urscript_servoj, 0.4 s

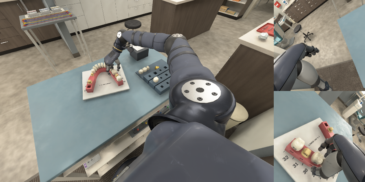R joints 73 61 -82 65 123 -72 -81, 559 -399 69, 0 0 -100, 25 97 0, 31, tips 15 15 124, 15 78 126, 6 44 72, -10 41 61, -21 39 56. L joints 87 62 -56 127 74 -99 59, 460 240 311, 0 0 -100, -100 0 0, 96, tips 15 12 123, 21 -106 124, 4 -106 125, -13 -107 122, -28 -104 102. Torso joints 722. Base. Head -52 52. Camera 97 -59 567, 38 -48 -79, -78 -62 0
servoj([1.2797, 1.0651, -1.4255, 1.1334, 2.1387, -1.2512, -1.4077]) # right
rq_move(173) # right
set_thumb([0.015, 0.015, 0.124]) # right
set_index([0.015, 0.078, 0.126]) # right
set_middle([0.006, 0.044, 0.072]) # right
set_ring([-0.010, 0.041, 0.061]) # right
set_little([-0.021, 0.039, 0.056]) # right
servoj([1.5176, 1.0754, -0.9695, 2.2211, 1.3002, -1.7296, 1.0265]) # left
rq_move(0) # left
set_thumb([0.015, 0.012, 0.123]) # left
set_index([0.021, -0.106, 0.124]) # left
set_middle([0.004, -0.106, 0.125]) # left
set_ring([-0.013, -0.107, 0.122]) # left
set_little([-0.028, -0.104, 0.102]) # left
set_torso([0.722])
set_base([0.000, 0.000, 0.0000])
set_head([-0.9014, 0.9061])

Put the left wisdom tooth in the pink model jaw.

servoj([1.2920, 1.0702, -1.4204, 1.1417, 2.1340, -1.2632, -1.3947]) # right
set_thumb([0.015, 0.014, 0.124]) # right
set_index([0.015, 0.079, 0.126]) # right
set_middle([0.006, 0.043, 0.074]) # right
set_ring([-0.010, 0.041, 0.065]) # right
set_little([-0.021, 0.039, 0.059]) # right
